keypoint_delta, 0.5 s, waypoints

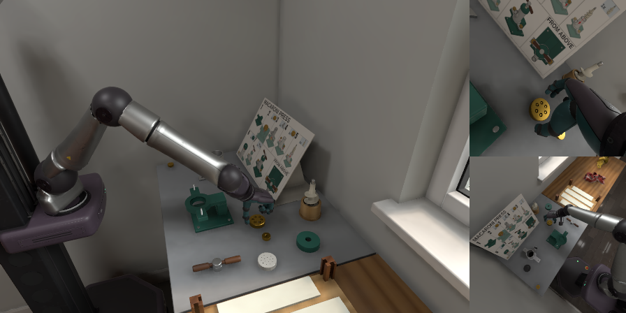R 41 662 747, 0 100 0, 80 0 60, 70, tips 15 4 124, 24 89 125, 6 89 125, -10 40 66, -22 39 60. Base. Camera 700, -3 50 87, 100 5 0

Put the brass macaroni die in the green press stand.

R500518500511500509489500493t500511500i500493500m500494500r500500499l500500500 B500500500
